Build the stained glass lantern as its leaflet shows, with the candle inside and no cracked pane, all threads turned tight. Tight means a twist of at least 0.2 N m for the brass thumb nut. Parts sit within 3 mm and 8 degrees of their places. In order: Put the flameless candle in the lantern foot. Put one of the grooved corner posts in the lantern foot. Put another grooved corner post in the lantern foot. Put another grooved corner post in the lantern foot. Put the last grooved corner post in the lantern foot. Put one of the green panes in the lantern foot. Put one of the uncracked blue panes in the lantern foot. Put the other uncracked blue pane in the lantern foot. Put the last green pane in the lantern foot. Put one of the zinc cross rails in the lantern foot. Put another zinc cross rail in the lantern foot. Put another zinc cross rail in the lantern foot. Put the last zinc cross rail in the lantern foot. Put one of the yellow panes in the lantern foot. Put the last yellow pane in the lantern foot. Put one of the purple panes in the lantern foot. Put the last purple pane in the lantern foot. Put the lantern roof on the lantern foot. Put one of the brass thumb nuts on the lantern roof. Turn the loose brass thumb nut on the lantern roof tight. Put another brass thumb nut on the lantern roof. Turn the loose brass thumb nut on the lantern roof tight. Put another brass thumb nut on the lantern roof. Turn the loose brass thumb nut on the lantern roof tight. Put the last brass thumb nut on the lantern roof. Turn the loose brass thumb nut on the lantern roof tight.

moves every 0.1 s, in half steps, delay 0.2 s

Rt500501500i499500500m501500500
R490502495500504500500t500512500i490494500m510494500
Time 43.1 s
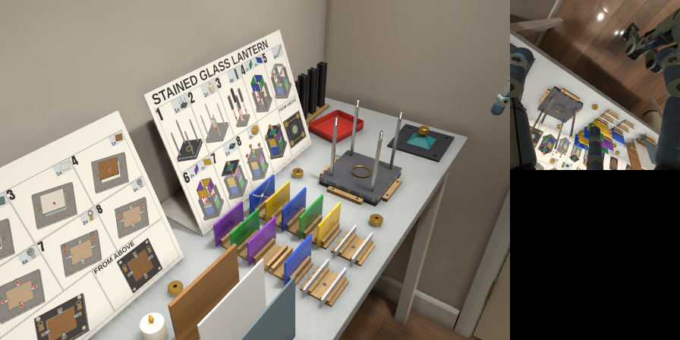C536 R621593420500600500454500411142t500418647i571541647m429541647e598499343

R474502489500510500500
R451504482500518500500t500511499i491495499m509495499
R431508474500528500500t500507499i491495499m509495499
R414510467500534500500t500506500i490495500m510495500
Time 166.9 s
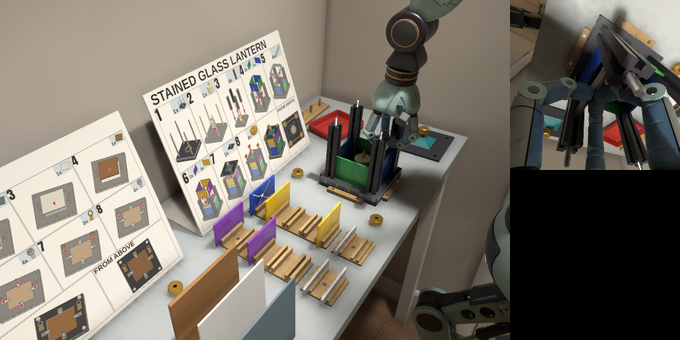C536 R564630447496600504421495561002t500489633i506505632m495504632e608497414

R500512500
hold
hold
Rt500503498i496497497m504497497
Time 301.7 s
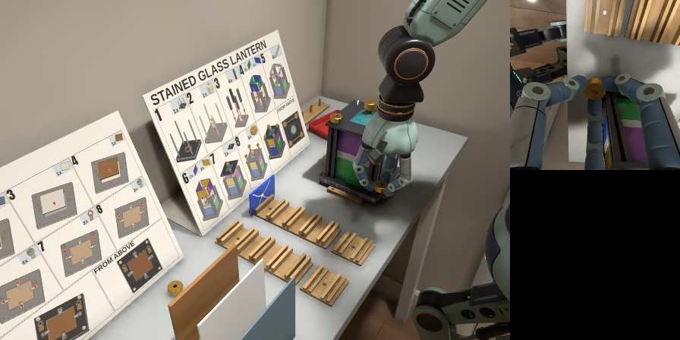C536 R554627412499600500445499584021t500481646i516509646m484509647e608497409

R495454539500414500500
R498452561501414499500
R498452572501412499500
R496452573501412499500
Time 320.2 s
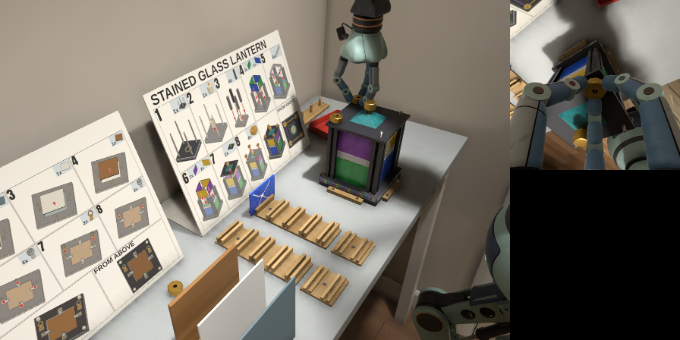C536 R553612471500600500597500477021t500482646i516509646m484509646e604500421

R500500500500472500500t500497500i503502500m497502500
R500500500500414500500t500496500i503502500m497502500
R500500500500390500500
R500500500500386500500t500498500i502501500m498501500
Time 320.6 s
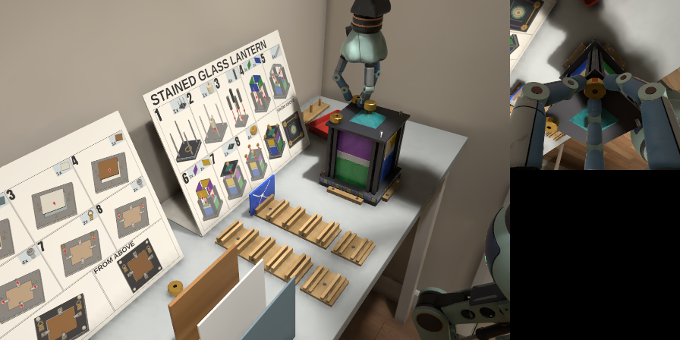C536 R553611471500600500596500471026t500479646i518510646m482510647e604500420

R500500500500386500500t500499500m498501500
R500500500500386500500t500499500i501501500
R500500500500386500500i501501500
R500500500500386500500
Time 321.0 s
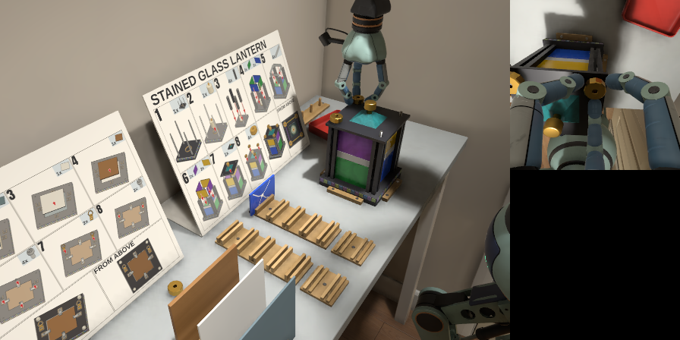C536 R553611471500600500584500554031t500477646i520511646m479512647e604500420

R500500500500386500500
R501500501500386500500
R501500501500384500500
R500500500501386499500
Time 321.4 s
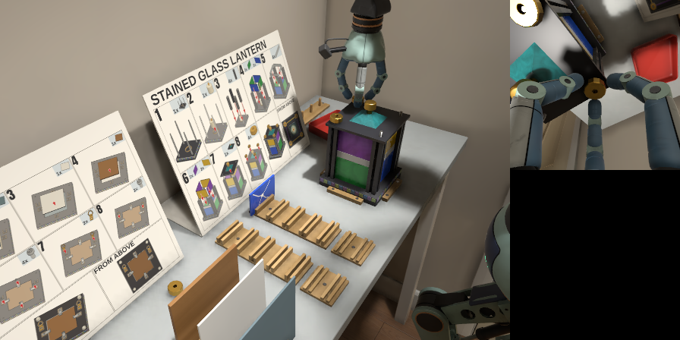C536 R553611471499600500513500599033t500476647i521512646m479512647e604500420

R499500499501384499500
R500500500499386499500
R500500500499386499500
R500500500500384500500
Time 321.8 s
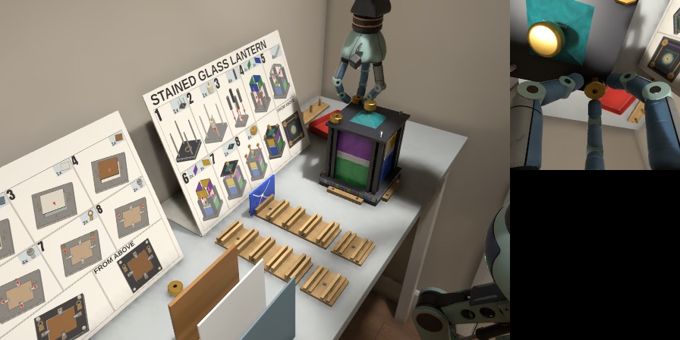C536 R553611471500600500432499573033t500476647i521512646m479512647e604500420

R500500500500386500500
R500500500500388500500
R500500500500384500500
R500500500500386500500
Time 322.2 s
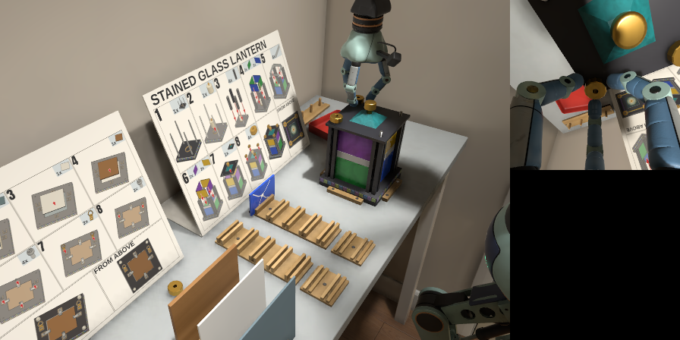C536 R553611471500600500400500495033t500476647i521512646m479512647e604500420

R500500500501384499500
R500500500501386499500
R500500500500386500500
R500500500500388500500
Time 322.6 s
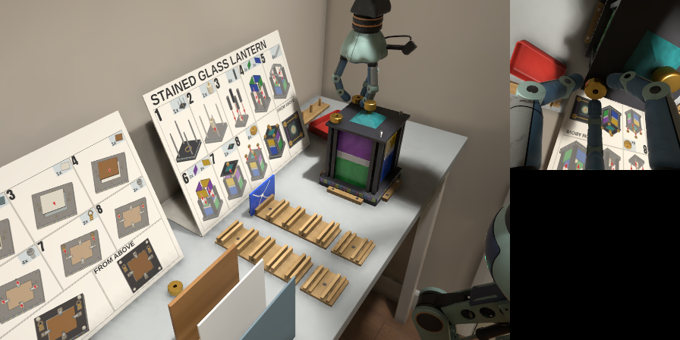C536 R553611471500600500440500420033t500476647i521512646m479512647e604500420

R500500500500384500500
R500500500500390500500t500505500i496498500m504498500
R500500500500420500500
R500500500500454500500t500505500i496498500m505498500
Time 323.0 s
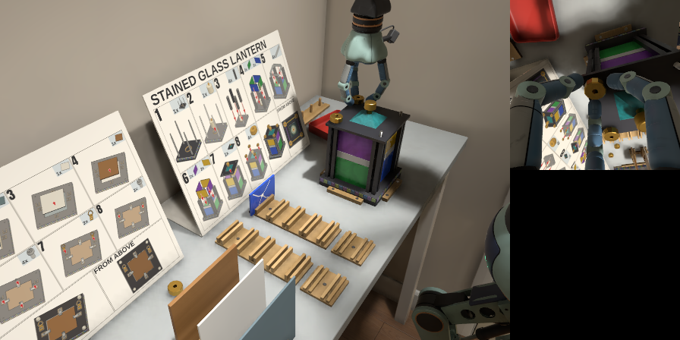C536 R553611471500600500522500402033t500476647i521512646m479512647e604500420

R500500500500478500500t500505500i496497500m505498500
Rt500499500i496497500m501500500
Rt500503499i498498499m504498498
Rt500508496i491495495m510494494
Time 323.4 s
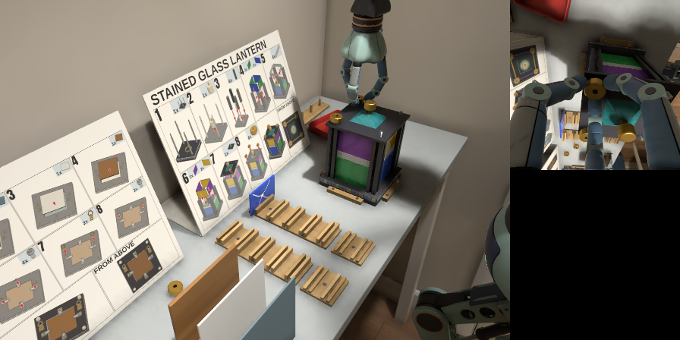C536 R553611471500600500551500414024t500481647i517510647m482510647e604500421

R500500500500508500500t500512495i488493493m514492493
R500500500500548500500
R500500500500592500500
R501500499500612500500m513492493
R501498499500616500500t500512494i486492492m514491492
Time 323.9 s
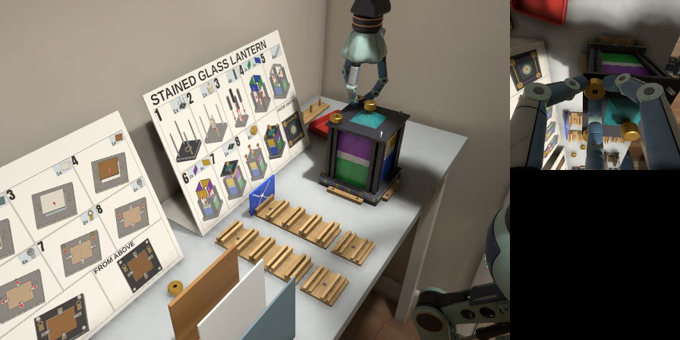C536 R553611471500600500537500407021t500482646i516509646m484510646e604500421

R500498500500614500500t500513493i485492491m516490491
R500500500500616500500t500514493i484491491m517489490
R500498500500616500500
R500498500500616500500
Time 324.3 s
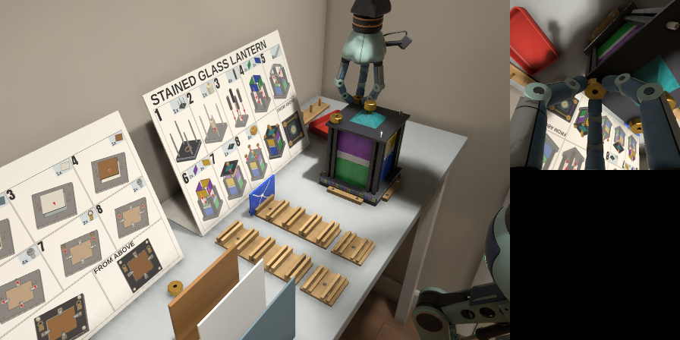C536 R553612471500600500454500411021t500482646i516509646m484510646e604500420

R500498500500616500500
R500498500500614500500
R500500500500614500500
R500498500500616500500
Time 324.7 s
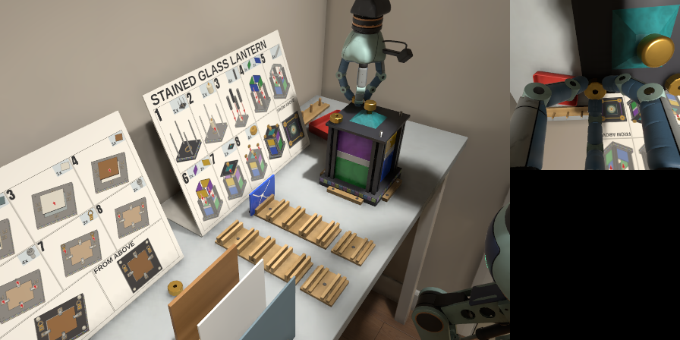C536 R553612471500600500402500479021t500482646i516509646m484510646e604500420

R500498500500614500500
R500500500501616501500
R500498500501616501500
R501498501500616500500
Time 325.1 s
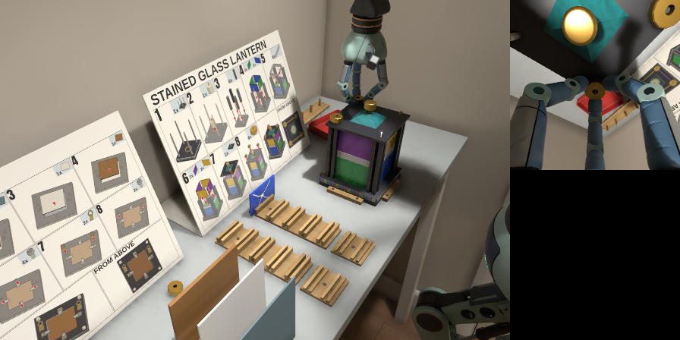C536 R553612471500600500421500561021t500482646i516509646m484510646e604500421

R501500501500614500500
R500498500501614501500
R501498499501612501500
R501498501500614500500
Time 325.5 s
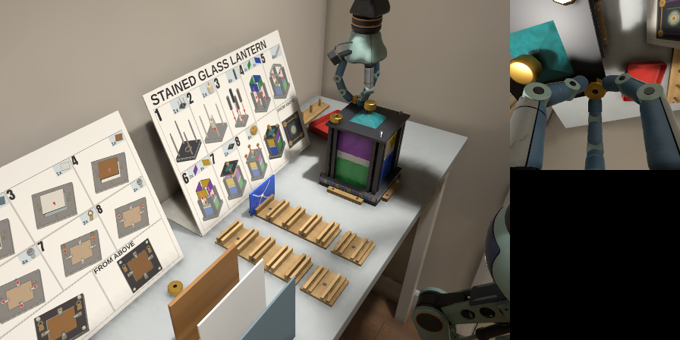C536 R553612471500600500497500600021t500482646i516509646m484509646e603500421

R501498501500614500500
R501498499500616500500
R501498499501614501500
R501500499501614501500i483492491m515489491
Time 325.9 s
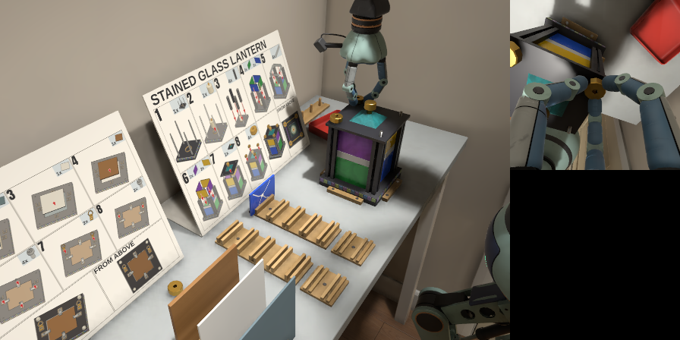C536 R553612471500600500574500567021t500482646i516509646m484509646e604500421

R501498499500616500500
R500498500500608500500t500510496i487494494m512491494
R501498499500580500500t500504498i496498498m504497498
R501498499500540500500t500499500i501500500m500501500
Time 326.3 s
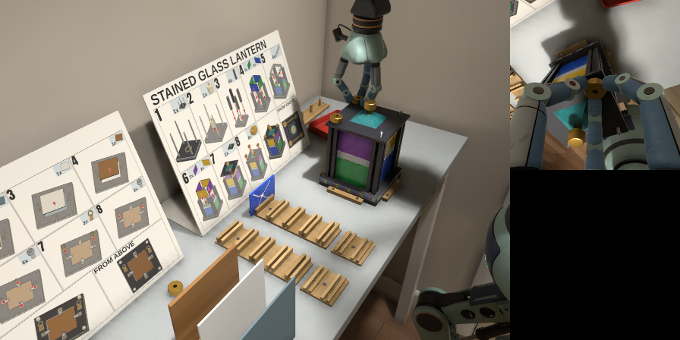C536 R553612471500600500599500487021t500482646i516509646m484509646e604500421

R500500500500476500500t500497500i503501500m498502500
R500500500500420500500t500497500i503502500m497502500
R500500500500394500500
R500500500500392500500
